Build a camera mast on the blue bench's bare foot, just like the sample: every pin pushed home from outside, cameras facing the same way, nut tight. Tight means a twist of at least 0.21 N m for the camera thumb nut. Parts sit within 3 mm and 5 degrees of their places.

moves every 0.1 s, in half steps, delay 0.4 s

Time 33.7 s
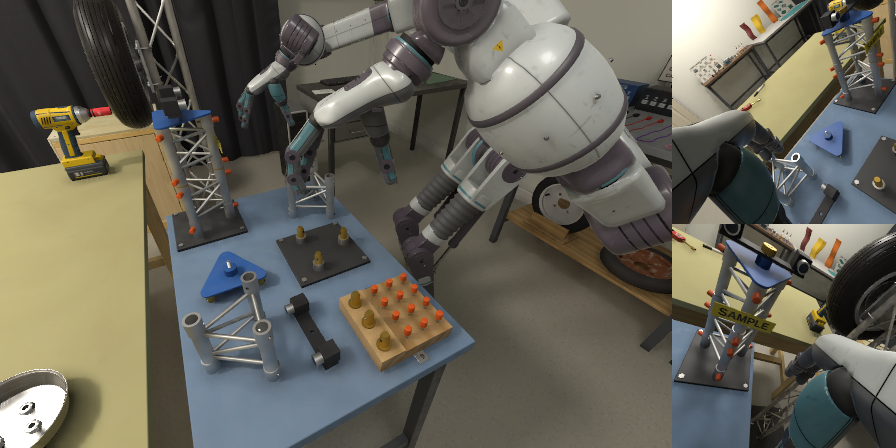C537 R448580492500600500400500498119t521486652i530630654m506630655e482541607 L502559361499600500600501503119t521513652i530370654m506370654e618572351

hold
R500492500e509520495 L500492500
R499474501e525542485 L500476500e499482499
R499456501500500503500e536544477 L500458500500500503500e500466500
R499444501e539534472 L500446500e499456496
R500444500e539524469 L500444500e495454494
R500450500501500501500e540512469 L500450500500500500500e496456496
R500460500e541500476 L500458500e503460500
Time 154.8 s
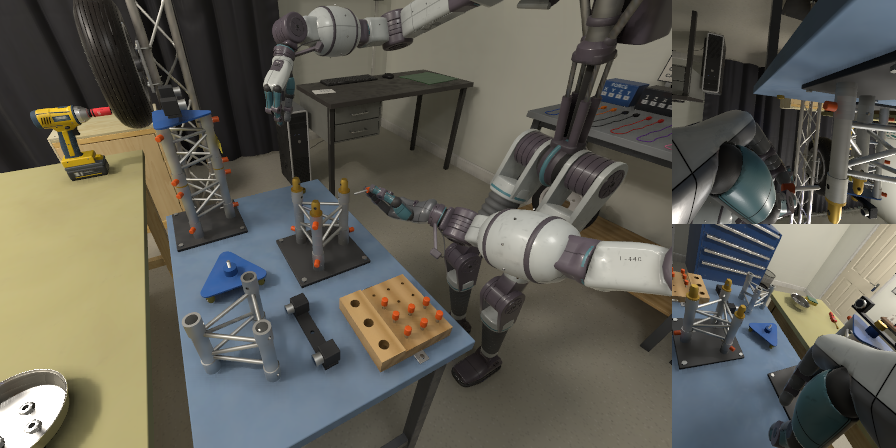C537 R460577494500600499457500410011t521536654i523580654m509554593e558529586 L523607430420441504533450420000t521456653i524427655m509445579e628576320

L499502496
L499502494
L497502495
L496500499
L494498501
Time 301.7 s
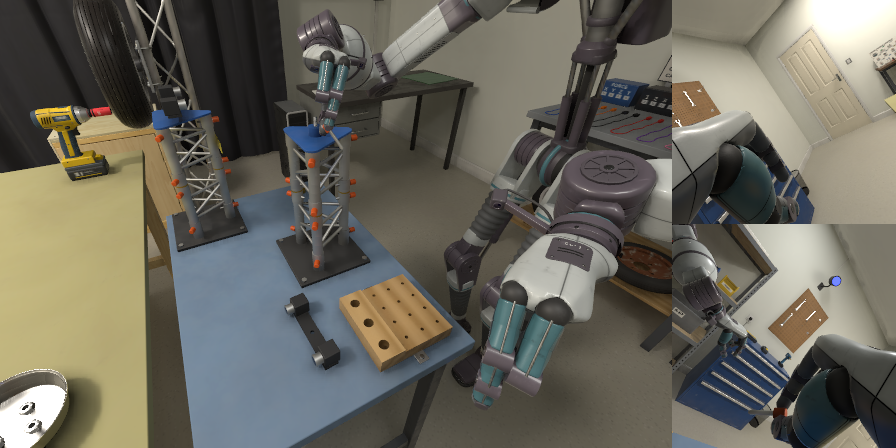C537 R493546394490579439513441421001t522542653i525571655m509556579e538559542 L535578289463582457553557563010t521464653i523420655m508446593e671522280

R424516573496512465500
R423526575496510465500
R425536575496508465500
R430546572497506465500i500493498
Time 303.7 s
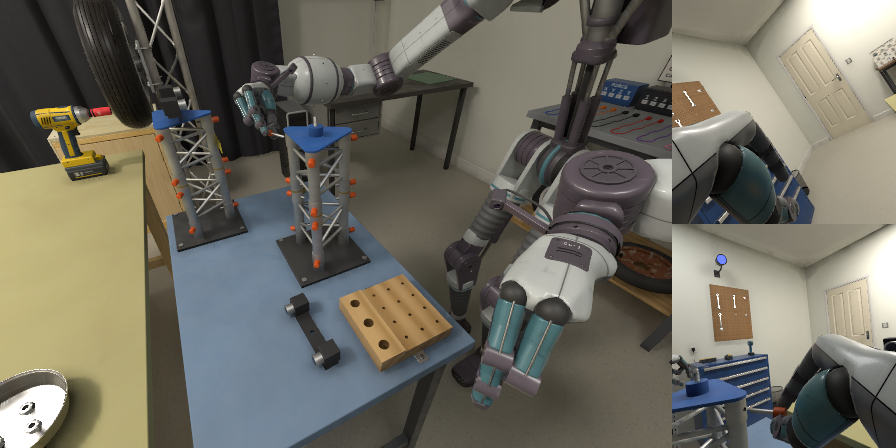C537 R458565435538559429447450431001t522542653i524572655m509556579e545560550 L535578289463582457553557563010t521464653i523420655m508446593e671522280

R503502494
R503500496
R505500497
R504500499
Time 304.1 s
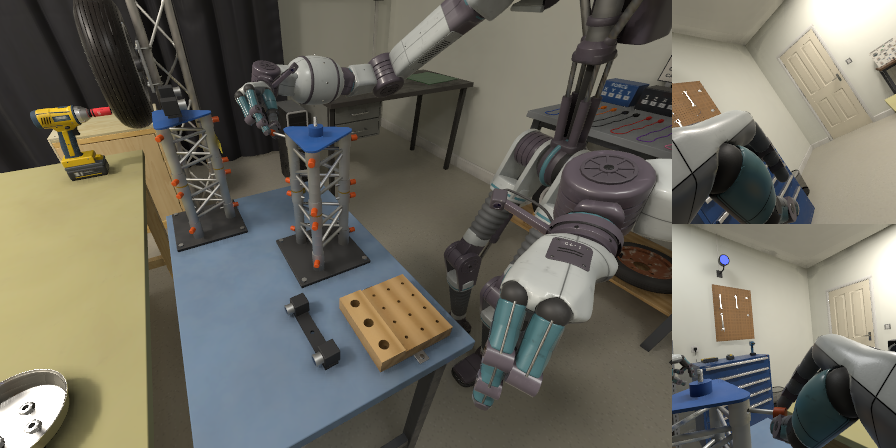C537 R460565434538559429448450431001t522542653i524572655m509556579e545560550 L535578289463582457553557563010t521464653i523420655m508446593e671522280

hold
hold
hold
hold
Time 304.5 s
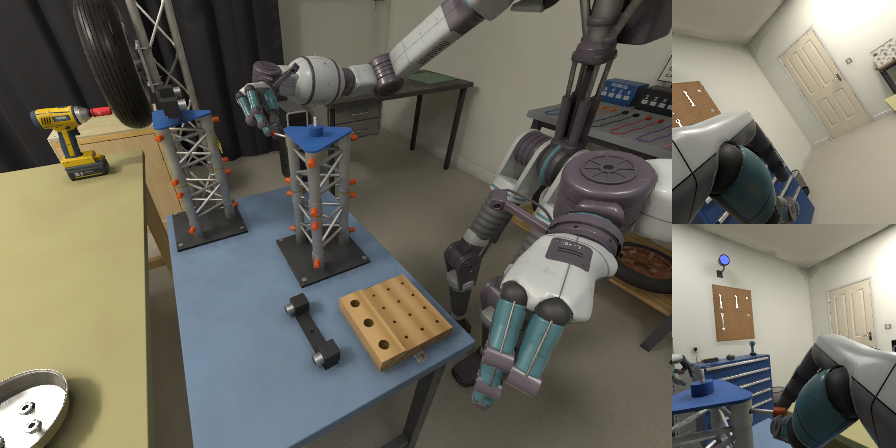C537 R460565433538559429448450431001t522542653i524572655m509556579e546560550 L535578289463582457553557563010t521464653i523420655m508446593e671522280

hold
hold
hold
hold
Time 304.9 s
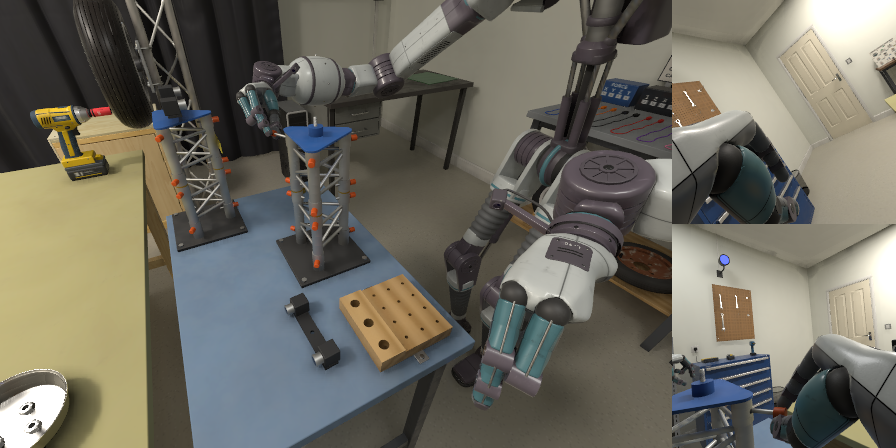C537 R460565433538559429448450431001t522542653i524572655m509556579e546560550 L535578289463582457553557563010t521464653i523420655m508446593e671522280

hold
R509500493
R521500485
R529500480
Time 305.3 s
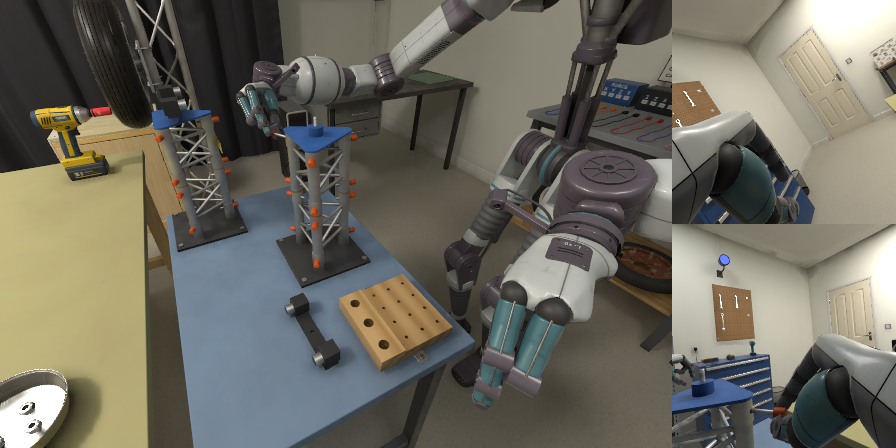C537 R460565433538559429448450431001t522542653i524572655m509556579e546560550 L535578289463582457553557563010t521464653i523420655m508446593e671522280

R532500479
R525500484e507500509
R516500488
R507500495
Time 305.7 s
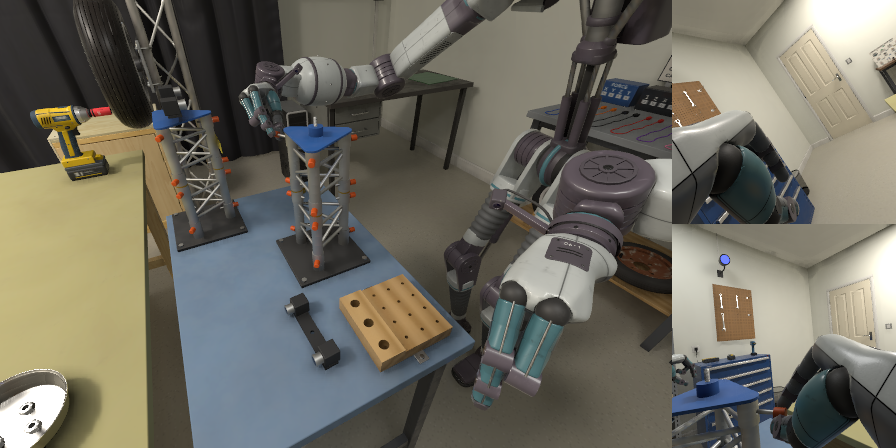C537 R463565431538559429448450431001t522542653i524572655m509556579e547561550 L535578289463582457553557563010t521464653i523420655m508446593e671522280

R502500498
hold
hold
hold
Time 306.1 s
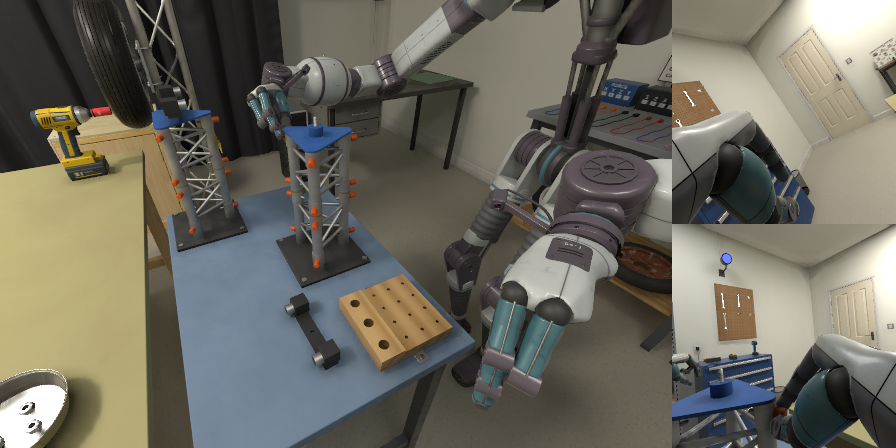C537 R468565428538559429448450431001t522542653i524572655m509556579e548561552 L535578289463582457553557563010t521464653i523420655m508446593e671522280

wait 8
Rt501508498
hold
hold
hold
hold
hold
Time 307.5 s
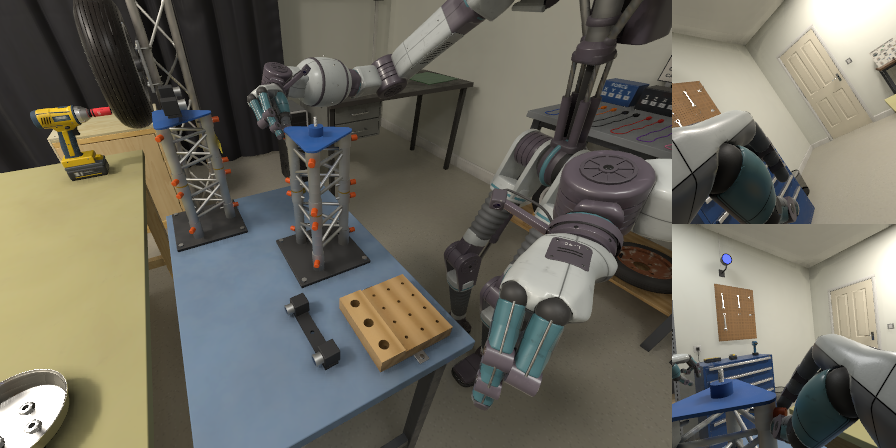C537 R468565428538559429448450431001t522542653i524572655m509556579e548561552 L535578289463582457553557563010t521464653i523420655m508446593e671522280

hold
hold
hold
hold
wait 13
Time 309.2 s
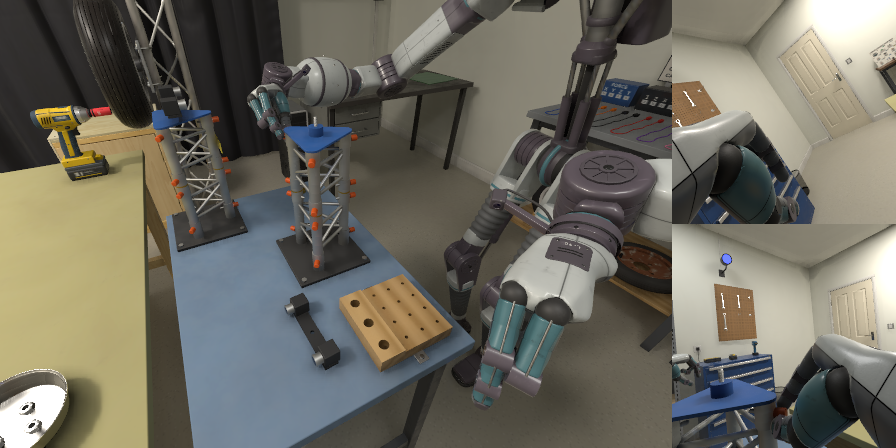C537 R468565428538559429448450431001t522543653i524572655m509556579e548561552 L535578289463582457553557563010t521464653i523420655m508446593e671522280

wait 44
Rt503508498
hold
hold
hold
hold
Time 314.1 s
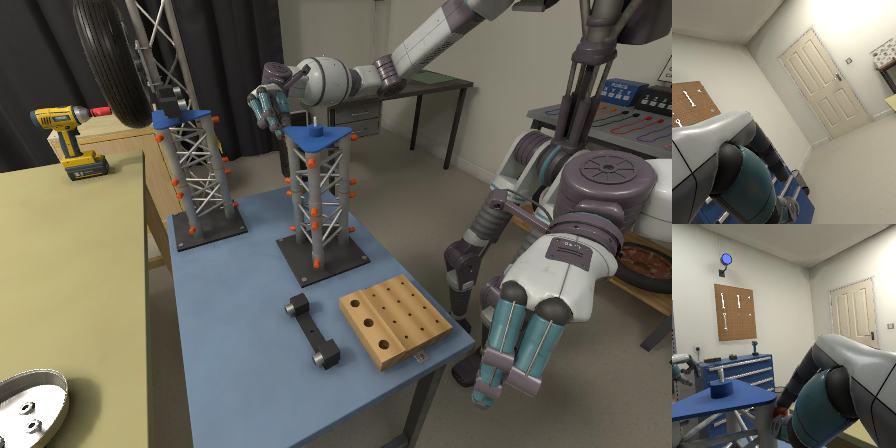C537 R468565428538559429448450431001t522543653i524572655m509556579e548561552 L535578289463582457553557563010t521464653i523420655m508446593e671522280

hold
hold
hold
hold
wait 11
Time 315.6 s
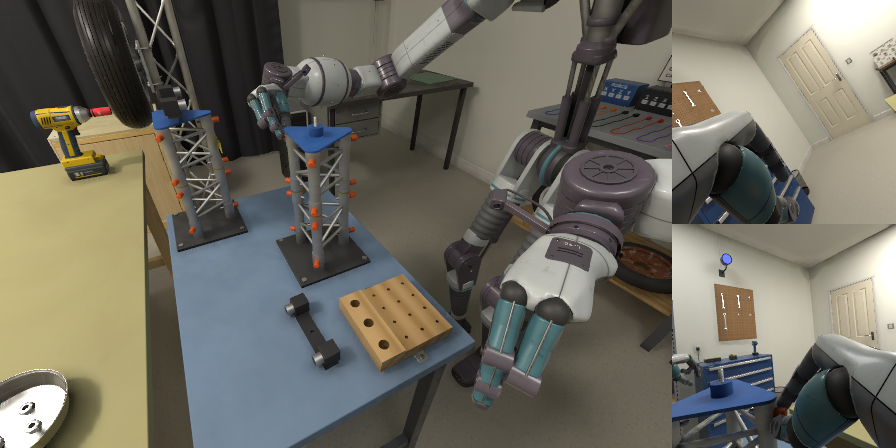C537 R468565428538559429448450431001t522543653i524572655m509556579e548561552 L535578289463582457553557563010t521464653i523420655m508446593e671522280

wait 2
Li500499500
Lt500503500i500495501m500500502
Lt500515502i501482503m499499516
Lt500533502i504469503m498479545
Lt501539500i509464500m499442557
Lt501535497i507469496m501429543
Lt500521496i506481496m502452519
Li503490497m502475501
Lm501489499
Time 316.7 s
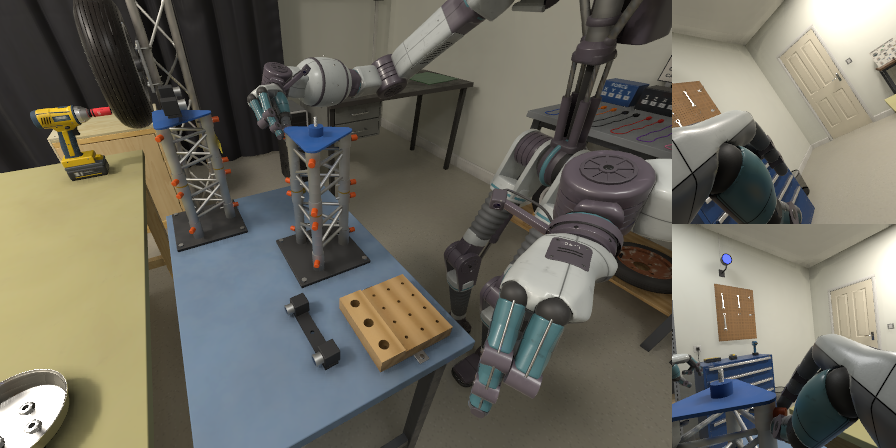C537 R468565428538559429448450431001t522543653i524572655m509556579e548561552 L535578289463582457553557563048t521485656i526396658m507439624e671522280

hold
Lt500501500
hold
hold
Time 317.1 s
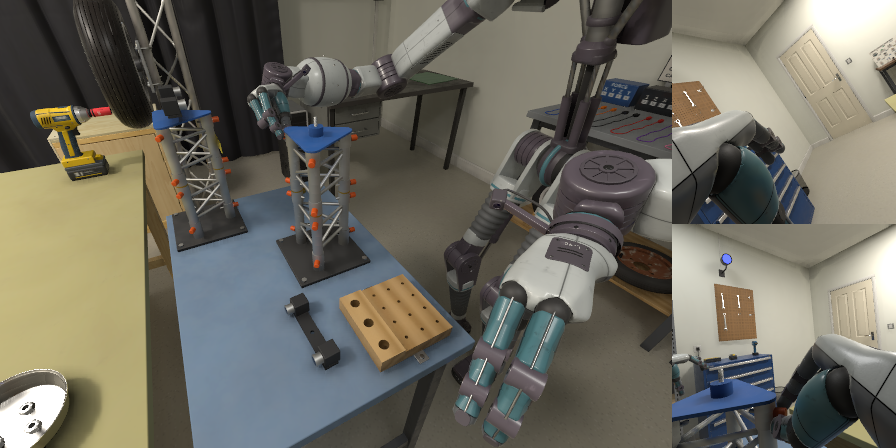C537 R468565428538559429448450431001t522543653i524572655m509556579e548561552 L535578289463582457553557563117t521512652i533371654m508378656e671522280

hold
Rt501508498i501493498 L496506489504496503500t500497501i500503501m500501500
Rt501503499i501497499 L489512482509492508500t500494501i500507501m500504500
Rt500499500i500501500 L476518484515488510500t500491501i500511501m500508500
L461520490516484513500t500490500i500511500m500510500
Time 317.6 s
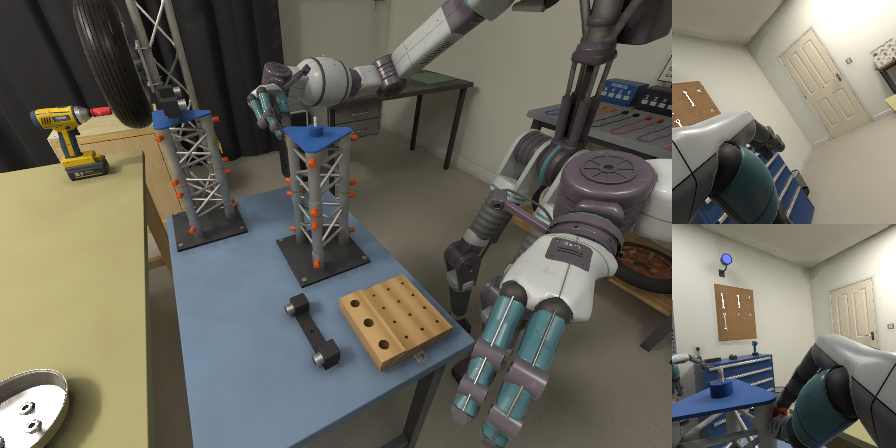C537 R468565428538559429448450431001t522543653i524572655m509556579e548561552 L535578289463582457553557563119t521514652i534370653m509370654e671522280

Rt500499500 L445522501516480515500t500490500i500510500m500511500e448570524
Ri500501500 L435526514516478513500t500489500i500510500m500511500e434582532
Rt501498500i500502500 L431530525516478513500t500489500i500511500m500511500e427588541
R497502504t501494500i499507500m500500502 L430534533516478513500t500489500i500511500m500511500e421588548
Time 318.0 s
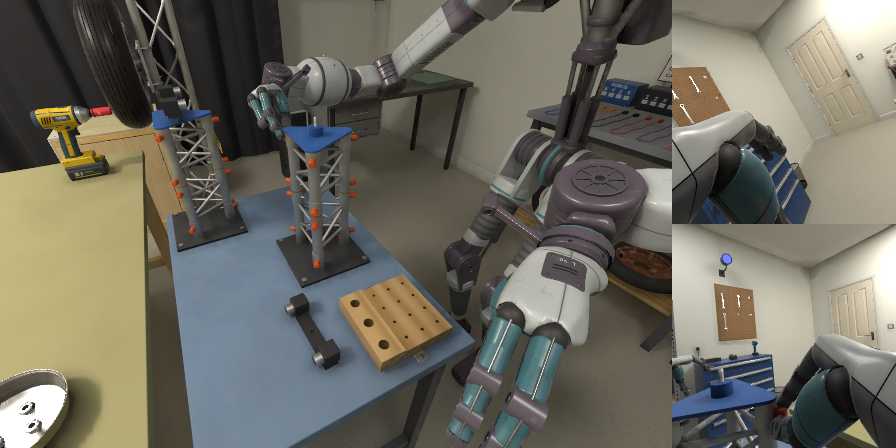C537 R468565428538559429448450431002t522541653i524573655m509556579e548561552 L531581286461583461545554571108t521506653i533380655m509376654e669525281

R479500515t500494500 L433534540514476512500t500489500i500511500m500511500e418584556
R463498530500500502500t499497500m500499508 L434534544515476510500t500489500i500511500m500511500e417578560
R463500555502502511500m500499505 L437538549515476510500t500489500i500510500m500512500e421572564
R478504575505504521500m500499509 L445542552515476510500t500491500i500505500m500510500e424566567
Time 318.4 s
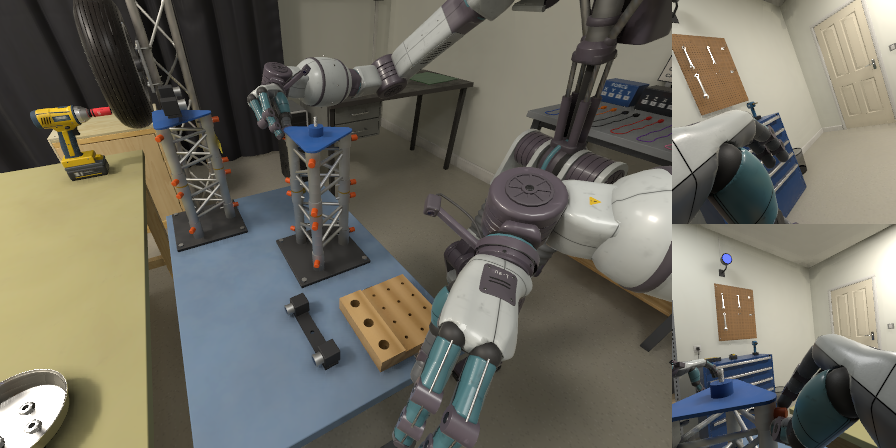C537 R468565428538559429448450431004t522540653i524575655m509556579e548561552 L517587289458584466527548584082t521493653i533393655m509389654e656542287

R502498591507508530500m500500507 L453538555513476510500t500498500i500503500m500505500e428560567
R523502599511510532500m500500507 L458536558513476510500t500498500m500503500e434554570
R524508601513510532500m500500503 L466540561515476508500t500501500i500502500m500501500e442550572
R516508600513510532500 L472540560515476508500t500496500i500503500m500503500e448542571
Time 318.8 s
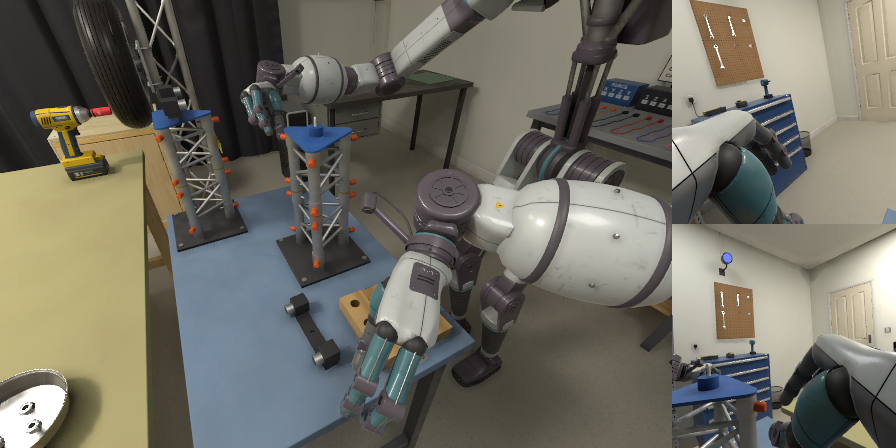C537 R461566437534562429450448431011t521536653i523581655m509554585e547560552 L502596299458585469508538592055t521480653i533406655m509403654e639559300

R507516598513512530500 L480548560515476508500t500498500i500501500m501500500e457540568
R498520599514512529500 L485548558515476508500i500499500
R493524596514512527500 L493546558515476506500m500499500
R489526591514514525500 L501544557515476506500
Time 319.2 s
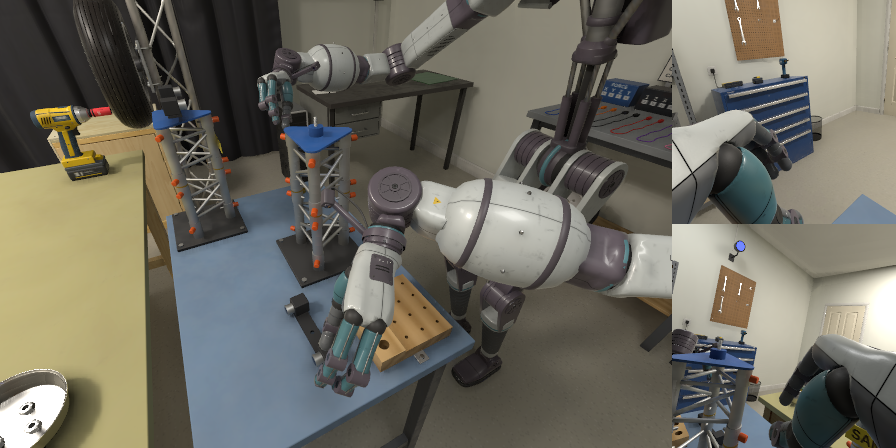C537 R464567458512573433459442430011t521536653i523581655m509554592e560555569 L494604312457585471488527596050t521478653i533408655m509408654e624571315

R491528580513512518500e545490525 L508544554515476508500
R493526566510508514500e536494518 L513546547515478506500
R494518550507506509500e525500510 L513542534513480506500
R497516532503504505500e517502505 L511540522512484504500
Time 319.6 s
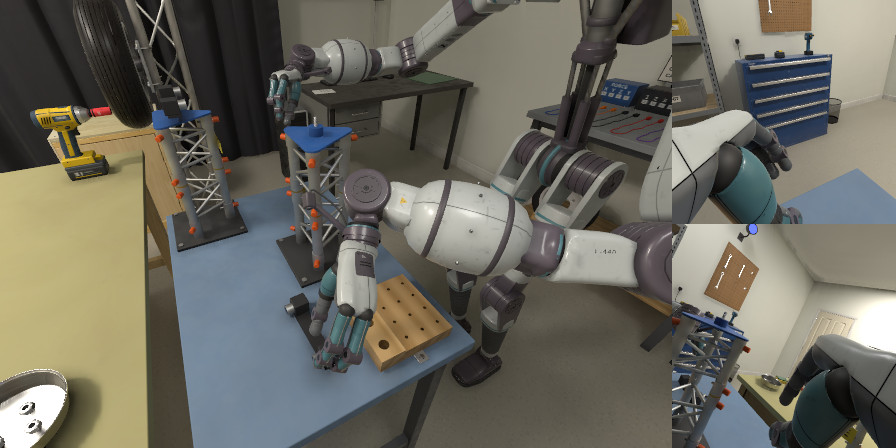C537 R462572480488580441464441428011t521536653i523581655m509554592e574550580 L491614325457586473469514594048t521476653i533408655m509408654e616580331

R497508516 L506534511508492503500
L502526502
L502520500
L500506500
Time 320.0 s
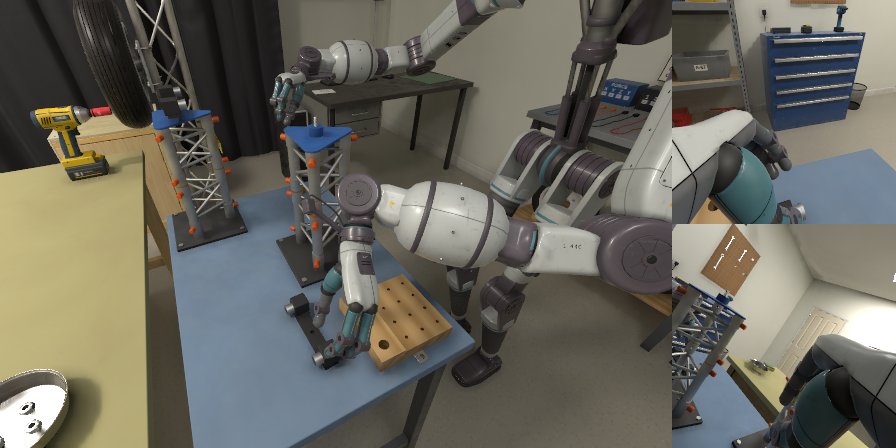C537 R460577493477581447465442426011t521536653i523581655m509554592e582550584 L494624334456586476454502589048t521476653i533408655m509408654e615586343

hold
hold
L500510500e496498497
L500522500e496498499
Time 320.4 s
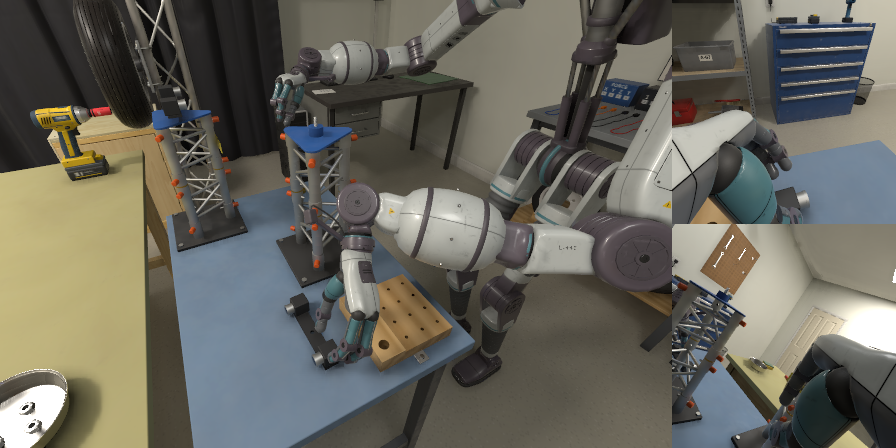C537 R460577494477581447465442426011t521536653i523581655m509554592e583550584 L494629335455586477452499588048t521476653i533408655m509408654e616588346

L498534498500498498500e497502506
L498540500e498504510
L500534500
L500524500
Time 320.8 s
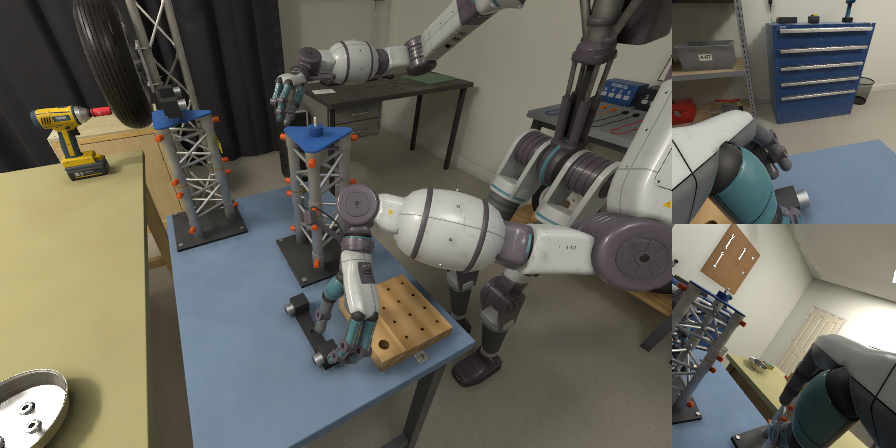C537 R460577495477582447465442426011t521536653i523581655m509554592e583550584 L494631335456586476452499588048t521476653i533407655m509408654e616587346

L500514500
hold
hold
hold
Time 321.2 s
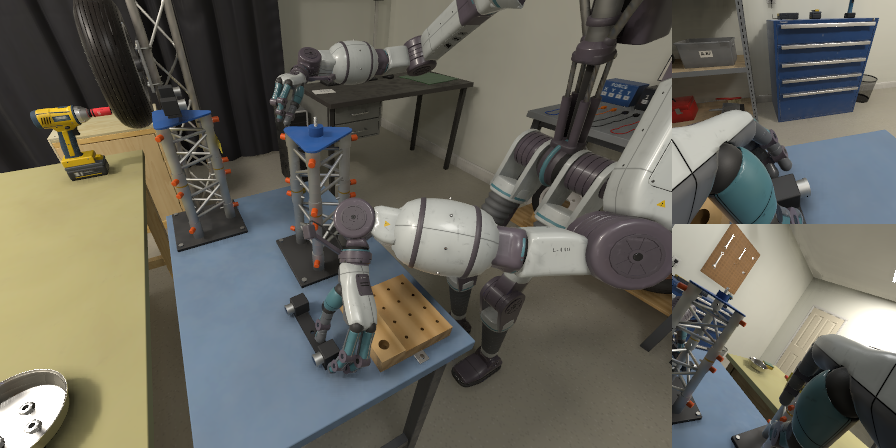C537 R460577495477582447465442426011t521536653i523581655m509554592e583550585 L494638335457587476451500587048t521476653i533407655m509408654e615588347

L500502502t500499500i500502500m500502500
L500502502498502502500t500495500i500505500m500505500
Li500505500
Li500505500m500505500
Lt500496500i500505500m500505500
Li500505500m500505500
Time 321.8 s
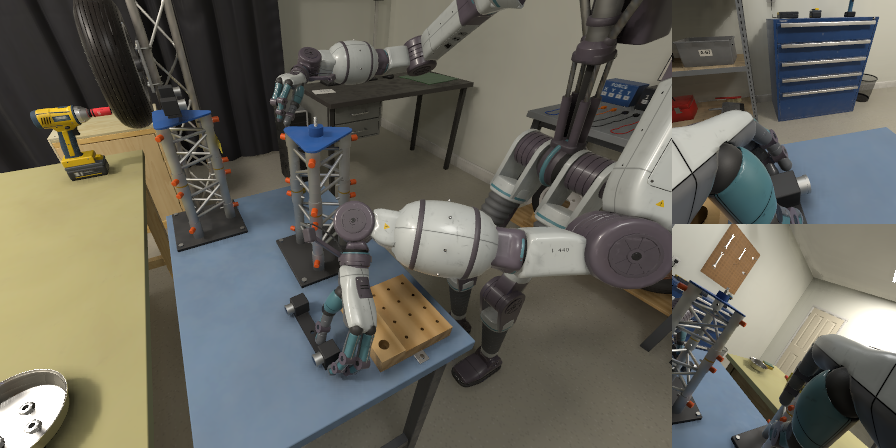C537 R460577494477582447465442426011t521536653i523581655m509554592e583550585 L494639335457587476451500587047t521476653i533408655m509408654e615588348

Lt500496500i500505500m500505500
Lt500496500i500506500m500505500
Lt500496500i500506500m500505500
Lt500495499i500503499m500502499
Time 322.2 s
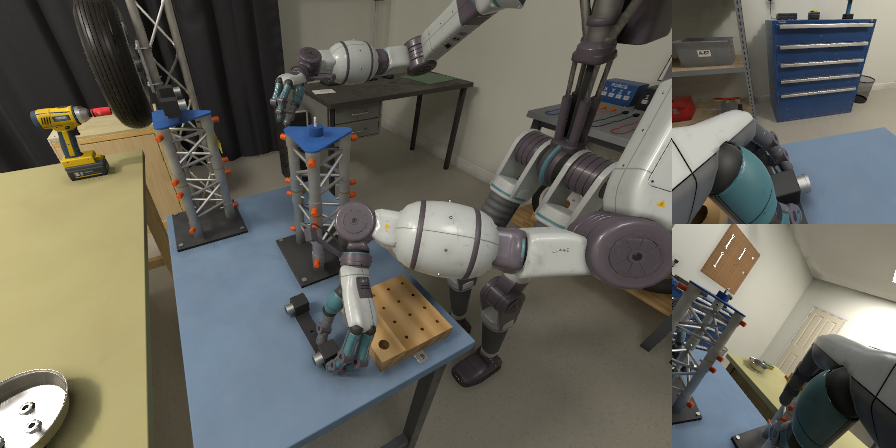C537 R460577494477581447465442426011t521536653i523581655m509554592e583550585 L494639335456586476452500588036t522471653i533414655m509414654e616588348

Lt501484496i499506498m500506497
Lt502474492i498511496m499510495
Lt502472491i498513496m499512495
L500496500t503472491i498515495m499513495
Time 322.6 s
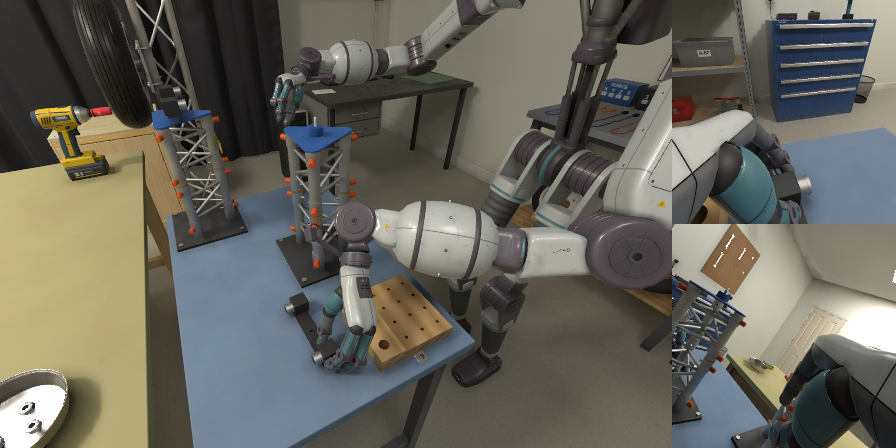C537 R460577494477581447465442426011t521536653i523581655m509554592e583550584 L494639335456586476452500588029t522468654i534419655m509419655e616588348

L500476500502500500500
L500452500502502500500
L504438501500514498500i499514496e513490468
L508434503500526498500e526484450
L511430508500532500500e536482441
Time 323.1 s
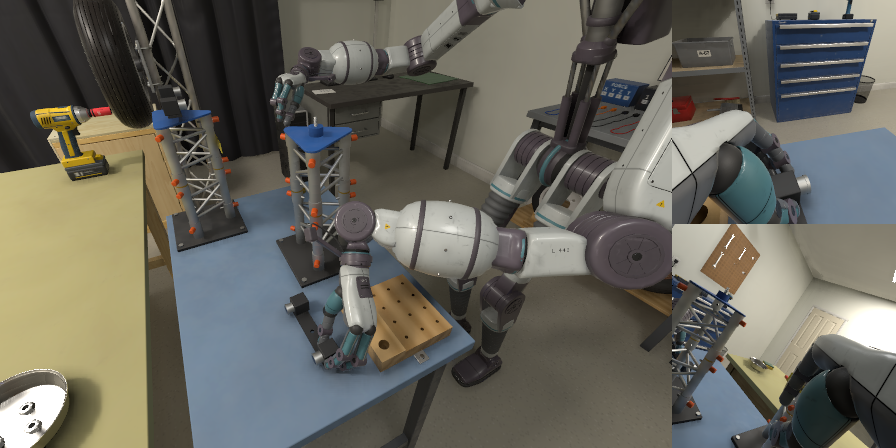C537 R460577494477582447465442426011t521536653i523581655m509554592e583550585 L494639335456586476452500588026t521466653i533420654m509420654e616588348

L514426512500536500500e538480441
L516430517500538498500e538480441
L513428520502538498500e534476443
L512430524502538498500e529474446
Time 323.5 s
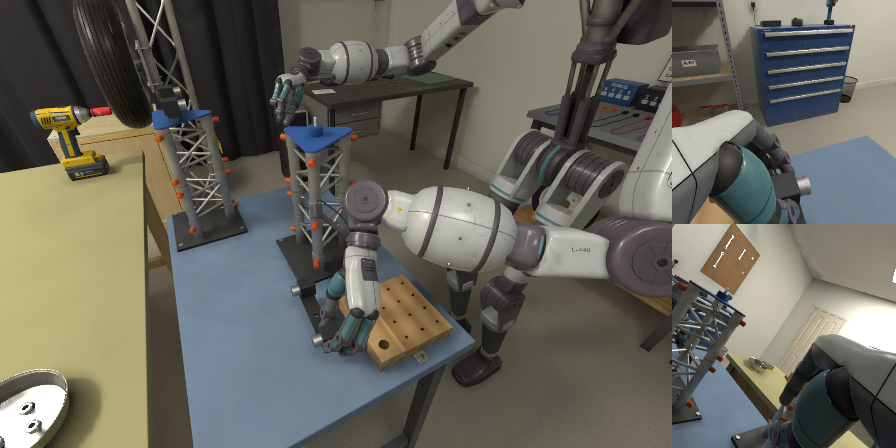C537 R460577494476581447466442426011t521536653i523581655m509554592e583550584 L495623336453587483467501594026t521466653i534420654m509420654e620585338

L512428526500538500500e526472450
L512432528500536500500e522470453
L511434532502538500500e517470454
L508434536502538498500e513468456
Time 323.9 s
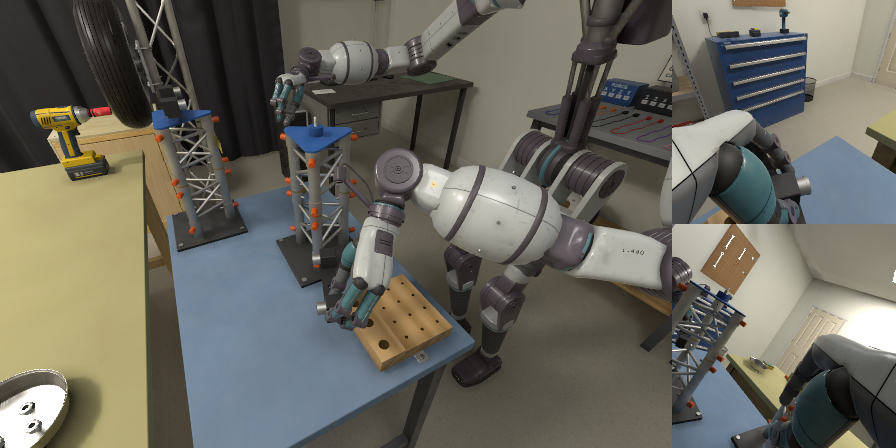C537 R460577494477581447465442426011t521536653i523581655m509554592e583550584 L498610341451587495492501600026t520466653i534421654m509420654e626582329

L506436537502538498500e507468459
R500498500 L500434538502538500500e500466462
L502440539502538498500t505472491i498513496e497470465
L498438540502538500500e493470468
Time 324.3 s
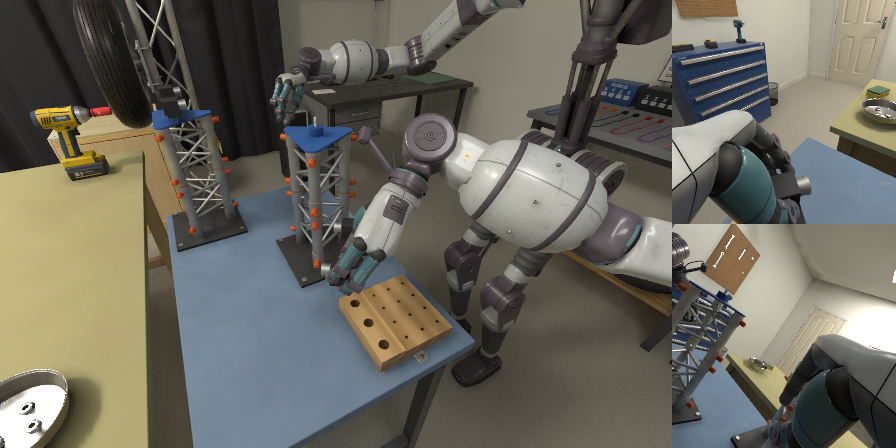C537 R460577494477581447465442426011t521536653i523581655m509554592e583550584 L500595348452587508520502598026t520466653i534421654m509420654e630576319

L498444540502534500500e490470472
L498466526502522500500
L499488508
hold
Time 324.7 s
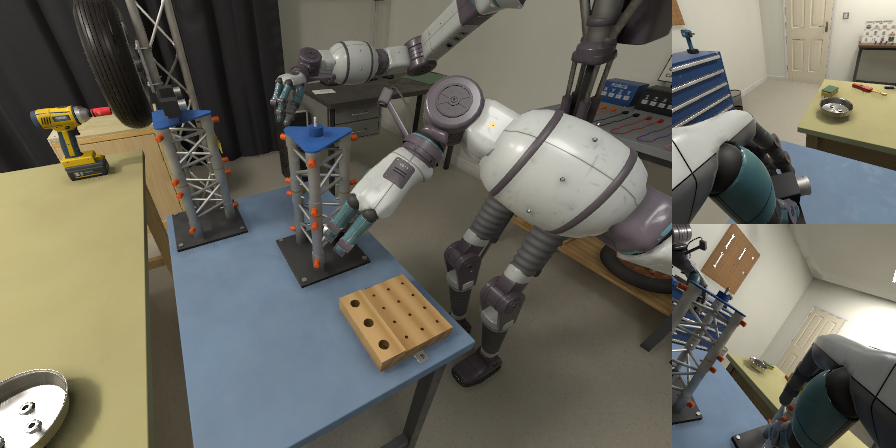C537 R460577494477581447465442426011t521536653i523581655m509554592e583550585 L501580358457588522549502587026t521467653i534421654m509420654e630567309

hold
L497476520502516498500
L494454539502532498500t506471491
L490444547502536500500
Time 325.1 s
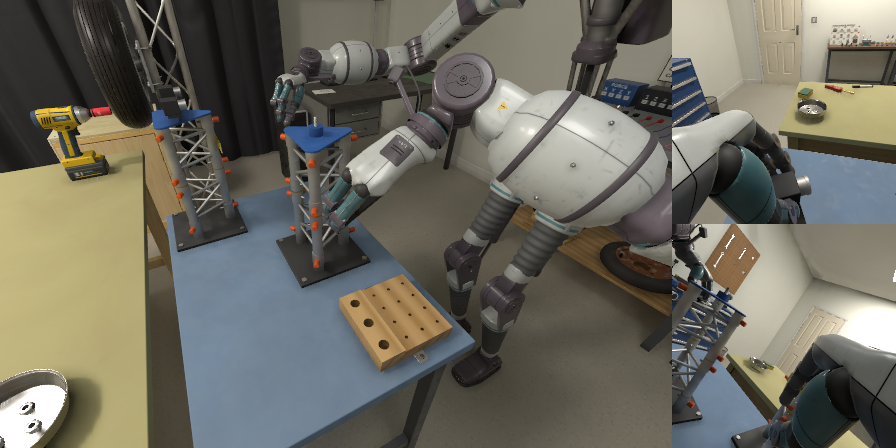C537 R460577494477582447465442426011t521536653i523581655m509554592e583550584 L501575362460588526557502582026t521467653i534421654m509420654e629565307

L488448547502538498500
L486450546502538498500e462468482
L484450546502538500500e460468485
L484454548502538500500e459472491
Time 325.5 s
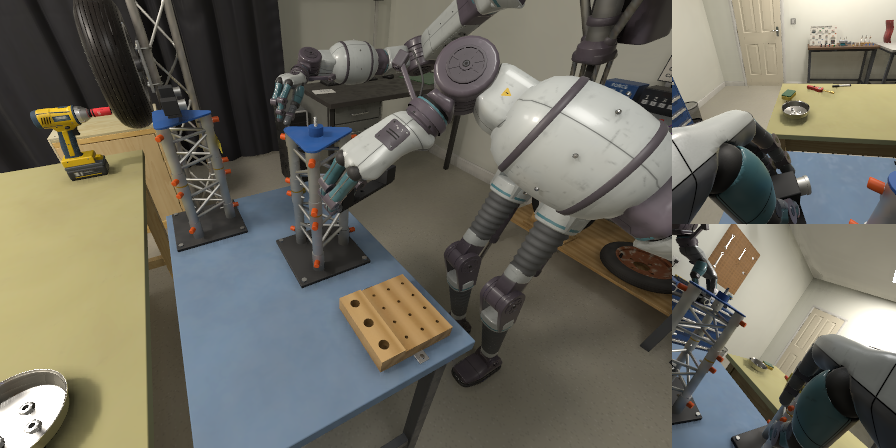C537 R460577494476581447466442426011t521536653i523581655m509554592e583550584 L500569368464588532569502572026t521467653i534421654m509420654e627563305

L482454548502538498500e456472497
L482456550502538498500e453472501
L480458549502538498500e451474502
L478462547502536498500e448476506
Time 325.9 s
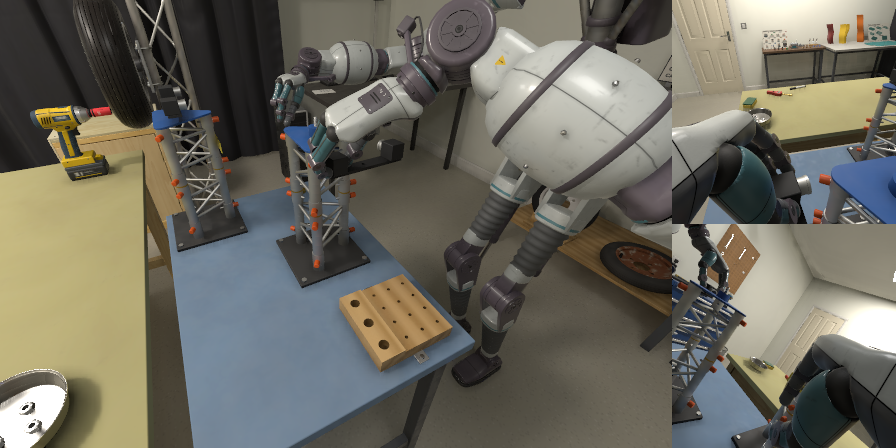C537 R460577494477582447465442426011t521536653i523581655m509554592e583550585 L498559379475588541587501550026t522467653i534420654m509420654e619557302

L478462547502536498500
L478464549502538498500
L478468547502538498500
L478468547502538498500
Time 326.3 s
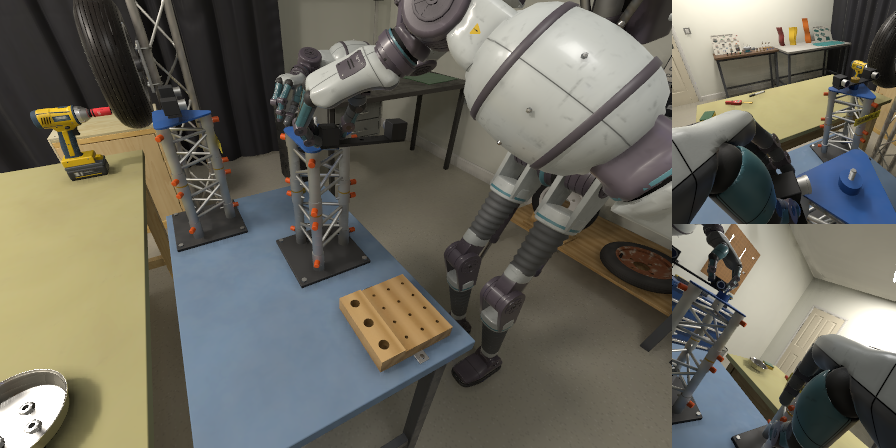C537 R460577494477582447465442426011t521536653i523581655m509554592e583550584 L494550390488588546597500524026t522467653i534420654m509420654e609551302

L477470545502536498500
L477472545502536498500
L479476545502538498500
L479478543502538498500
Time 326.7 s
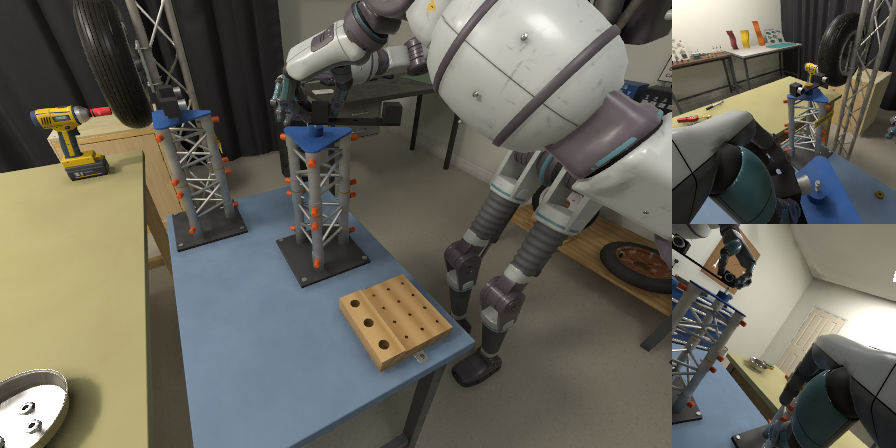C537 R460577494477582447465442426011t521536653i523581655m509554592e583550585 L490542402504588548600500492026t522467653i534420654m509420654e594545306

L479478541500536498500
L480480539500536498500
L480484539500536498500
L482490538500536498500
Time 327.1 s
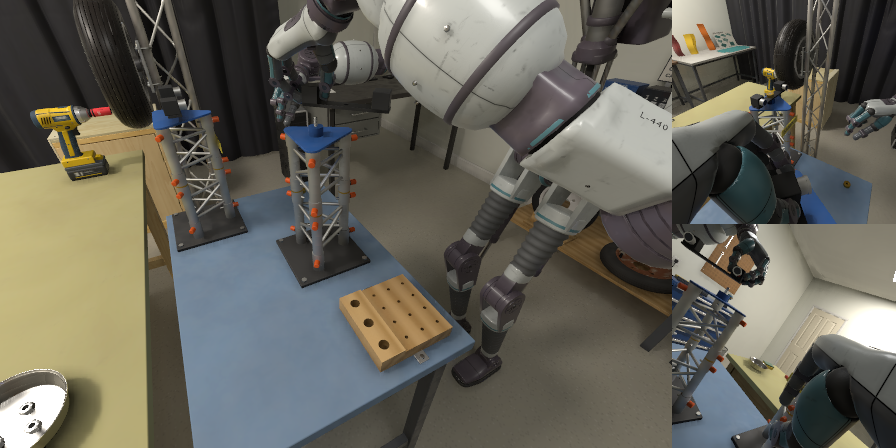C537 R460577494477582447465442426011t521536653i523581655m509554592e583550585 L486537410517587546595499467026t522467653i534420654m509420654e584542311

L484492536500536498500
L484496534500536498500
L485500532500536498500
L489508529498534498500
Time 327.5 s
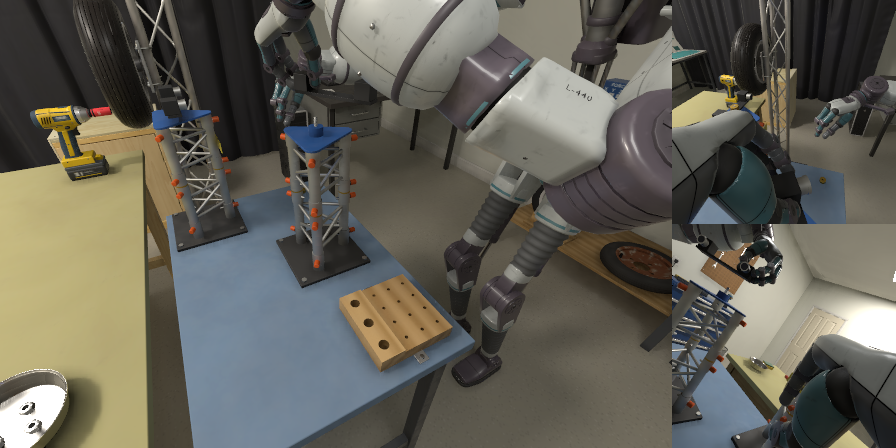C537 R460577494477582447465442426011t521536653i523581655m509554592e583550585 L482533420531587539580499440026t522467653i534420654m509420654e569536323

L490516525498534498500
L493526517498528500500
L496536510498520500500
L499538504498510500500
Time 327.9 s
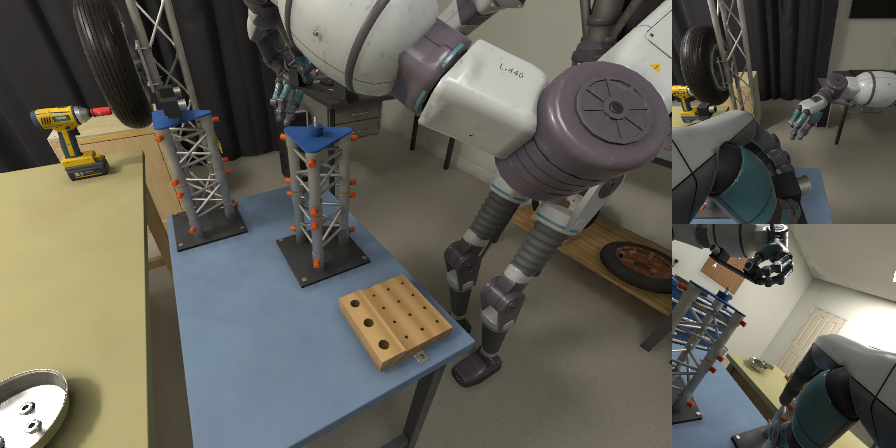C537 R460577494477582447465442426011t521536653i523581655m509554592e583550585 L480533426540586531563498422026t522467653i534420654m509420654e561533331

L500532500498504500500
L500518500
hold
hold
